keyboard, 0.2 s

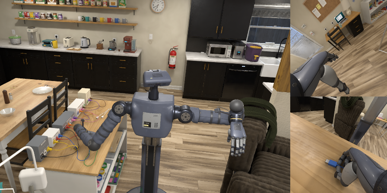R -417 1201 1652, -1 93 36, 100 0 3, 0, tips 18 37 106, 19 53 108, 7 44 70, -10 40 62, -21 39 56. L 488 726 971, 0 100 0, 11 0 99, 96, tips 15 12 123, 21 -106 124, 4 -106 125, -13 -107 122, -28 -104 102. Base. Camera 1198, 2 42 91, 100 -4 0

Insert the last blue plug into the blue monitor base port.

R> a1 r6 thumb 0 -2 1 index -1 1 1 middle 0 0 -1 ring 0 1 -1 little -1 1 0
